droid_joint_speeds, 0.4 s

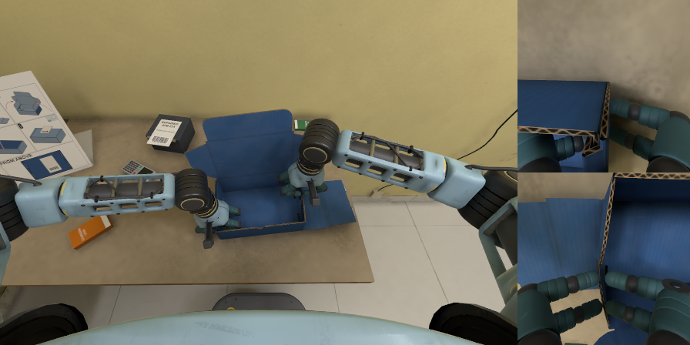R joints 60 40 -77 112 62 -89 -27, 422 -115 68, 7 1 -100, -10 100 1, 5, tips 19 -12 107, 19 9 107, -19 10 107, -19 -9 106. L joints 62 47 -97 120 60 -68 -8, 343 102 -2, 1 -15 -99, -8 99 -15, 4, tips 19 12 107, 19 -9 105, -19 -9 104, -19 12 109. Torso joints 672. Base. Head 0 56. Camera 124 0 600, 56 0 -83, 0 -100 0

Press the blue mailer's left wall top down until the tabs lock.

[-0.05, 0.00, -0.04, -0.01, -0.06, 0.06, 0.00, 1.00, 0.000, 0.015, -0.003, 0.000, -0.019, -0.008, 0.000, -0.017, -0.007, 0.000, 0.017, -0.008, 0.00, 0.00, 0.00, 0.00, 0.00, 0.00, 0.00, 1.00, 0.000, 0.000, 0.000, 0.000, 0.000, 0.000, 0.000, 0.000, 0.000, 0.000, 0.000, 0.000, 0.000, 0.000, 0.000, 0.000, 0.00, 0.00]
